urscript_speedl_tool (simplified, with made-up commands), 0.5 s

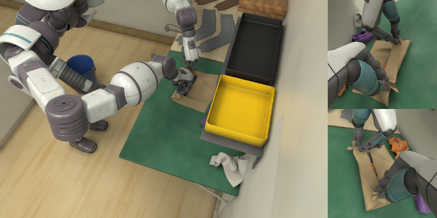R 67 1053 833, -8 100 -3, 92 8 39, 0, tips 19 52 153, 31 62 155, 3 60 154. L 111 1048 976, -3 100 7, -35 -8 93, 0, tips 21 -47 154, 31 -64 155, 8 -62 155. Base. Camera 1918, -1 83 56, 100 1 0

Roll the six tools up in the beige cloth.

right: speedl(in_tool([-0.023, 0.029, 0.006, 0.01, 0.12, 0.07]), a=5)
right: rq_move(255)
right: set_thumb([0.000, 0.000, 0.000])
right: set_index([0.000, 0.000, 0.000])
right: set_middle([0.000, 0.000, 0.000])
left: speedl(in_tool([-0.027, -0.025, 0.004, 0.00, 0.11, -0.09]), a=5)
left: rq_move(255)
left: set_thumb([0.000, 0.000, 0.000])
left: set_index([0.000, 0.000, 0.000])
left: set_middle([0.000, 0.000, 0.000])
set_base([0.000, 0.000, 0.000])
